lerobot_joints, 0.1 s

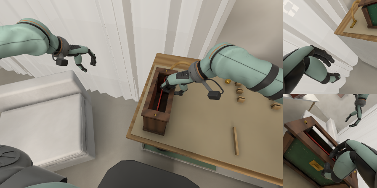R joints 72 44 -56 108 107 -71 4, 434 9 148, 0 7 -100, 4 100 7, 6, tips 15 26 90, 15 51 92, 5 37 54. L joints 34 105 -30 123 98 -50 39, 454 354 188, 1 0 -100, -96 29 -1, 29, tips 13 -19 105, 20 -60 105, 6 -60 105. Torso joints 227. Base. Head 16 47. Camera 143 24 540, 54 19 -82, 28 -96 -4
{"right_j1.pos": 72.0, "right_j2.pos": 43.9, "right_j3.pos": -56.4, "right_j4.pos": 108.3, "right_j5.pos": 107.1, "right_j6.pos": -70.5, "right_j7.pos": 4.4, "right_grip.pos": 7, "right_thumb_x.pos": 14.6, "right_thumb_y.pos": 25.6, "right_thumb_z.pos": 90.1, "right_index_x.pos": 15.4, "right_index_y.pos": 51.0, "right_index_z.pos": 91.8, "right_middle_x.pos": 5.3, "right_middle_y.pos": 37.3, "right_middle_z.pos": 53.7, "left_j1.pos": 34.1, "left_j2.pos": 104.9, "left_j3.pos": -29.6, "left_j4.pos": 122.5, "left_j5.pos": 97.5, "left_j6.pos": -50.0, "left_j7.pos": 39.1, "left_grip.pos": 35, "left_thumb_x.pos": 12.8, "left_thumb_y.pos": -18.7, "left_thumb_z.pos": 104.6, "left_index_x.pos": 20.1, "left_index_y.pos": -59.7, "left_index_z.pos": 105.2, "left_middle_x.pos": 5.5, "left_middle_y.pos": -59.8, "left_middle_z.pos": 105.0, "t1.pos": 226.7, "forward.pos": 0.0, "left.pos": 0.0, "turn_left.pos": 0.0, "pan.pos": 16.4, "tilt.pos": 46.9}

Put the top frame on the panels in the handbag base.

{"right_j1.pos": 71.0, "right_j2.pos": 43.8, "right_j3.pos": -56.4, "right_j4.pos": 108.2, "right_j5.pos": 106.6, "right_j6.pos": -69.9, "right_j7.pos": 3.6, "right_grip.pos": 0, "right_thumb_x.pos": 15.1, "right_thumb_y.pos": 30.4, "right_thumb_z.pos": 88.2, "right_index_x.pos": 16.1, "right_index_y.pos": 46.7, "right_index_z.pos": 89.8, "right_middle_x.pos": 5.3, "right_middle_y.pos": 36.8, "right_middle_z.pos": 54.3, "left_j1.pos": 34.1, "left_j2.pos": 104.9, "left_j3.pos": -29.6, "left_j4.pos": 122.5, "left_j5.pos": 97.5, "left_j6.pos": -50.0, "left_j7.pos": 39.1, "left_grip.pos": 35, "left_thumb_x.pos": 12.9, "left_thumb_y.pos": -18.6, "left_thumb_z.pos": 104.7, "left_index_x.pos": 20.0, "left_index_y.pos": -59.1, "left_index_z.pos": 105.7, "left_middle_x.pos": 5.5, "left_middle_y.pos": -59.7, "left_middle_z.pos": 105.1, "t1.pos": 226.8, "forward.pos": 0.0, "left.pos": 0.0, "turn_left.pos": 0.0, "pan.pos": 16.4, "tilt.pos": 46.9}
